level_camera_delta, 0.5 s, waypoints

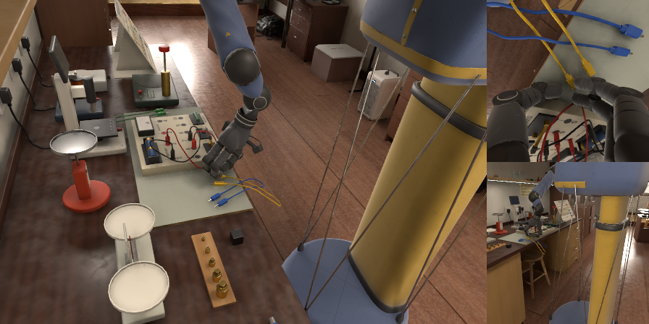R -18 648 828, -34 94 -6, -56 -26 -79, 15, tips 0 -19 158, 15 18 160, -15 18 160. Base. Camera 1431, 5 59 81, 100 -9 0

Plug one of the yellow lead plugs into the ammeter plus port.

R501505497509501519501t500500500i500500500m500500500 B500500501
